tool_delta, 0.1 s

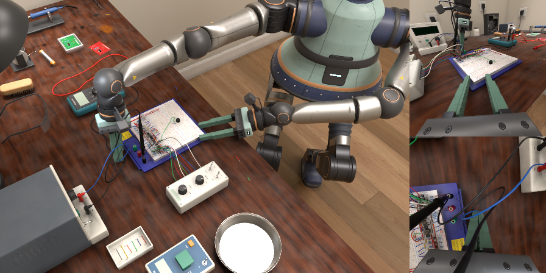R -217 803 589, -1 97 -24, -92 -11 -39, 1. L 15 797 683, -96 28 -5, -6 0 100, 36. Camera 817, 2 77 64, 100 -2 0

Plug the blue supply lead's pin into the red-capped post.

R499501503501500501505 L486498503501495499500
